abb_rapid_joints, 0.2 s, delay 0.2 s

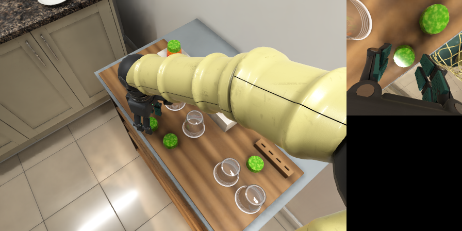R joints 132 16 48 112 -56 -55 -23, 633 27 935, 0 -1 -100, -100 -4 0, 62. Torso joints 552. Camera 360 -203 1566, 44 23 -87, 41 -91 -3
MoveAbsJ [132.4,16.1,48.1,112.1,-55.6,-55.3,-22.9], vmax, fine, tool0;
g_MoveTo 61.8;
Set_torso [551.9];

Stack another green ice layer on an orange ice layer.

MoveAbsJ [131.3,15.2,46.8,112.3,-56.7,-53.5,-22.3], vmax, fine, tool0;
